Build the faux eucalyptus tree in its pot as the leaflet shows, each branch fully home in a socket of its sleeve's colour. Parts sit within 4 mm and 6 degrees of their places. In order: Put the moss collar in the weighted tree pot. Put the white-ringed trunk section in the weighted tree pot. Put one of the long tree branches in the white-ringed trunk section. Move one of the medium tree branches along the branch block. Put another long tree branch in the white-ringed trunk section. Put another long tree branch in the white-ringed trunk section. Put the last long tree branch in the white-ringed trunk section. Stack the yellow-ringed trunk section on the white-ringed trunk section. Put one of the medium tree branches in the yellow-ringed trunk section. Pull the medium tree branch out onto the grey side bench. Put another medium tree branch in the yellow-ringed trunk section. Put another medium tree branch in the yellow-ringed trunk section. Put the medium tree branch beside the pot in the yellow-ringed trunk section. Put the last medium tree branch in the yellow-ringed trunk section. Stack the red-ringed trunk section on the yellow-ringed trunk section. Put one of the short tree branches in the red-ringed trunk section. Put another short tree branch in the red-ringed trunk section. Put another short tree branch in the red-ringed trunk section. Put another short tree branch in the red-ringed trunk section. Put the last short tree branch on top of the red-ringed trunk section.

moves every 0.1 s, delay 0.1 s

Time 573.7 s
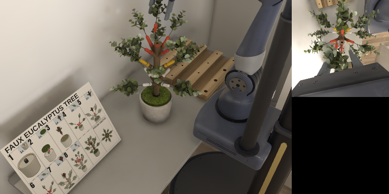C545 R512665510484597482586505450055e592617477

R501499494498498497500
hold
hold
hold
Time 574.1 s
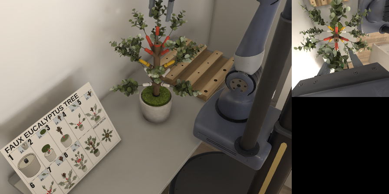C545 R512665507488597480588500452055e591617478

hold
R501500501
hold
R501500501
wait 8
R500501500
R500503500
R501503501499500499500
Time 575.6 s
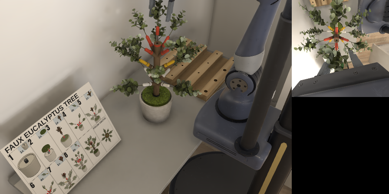C545 R512665508488597480588500452055e591617478

R502503502
R501503501
R500504500
R500504499
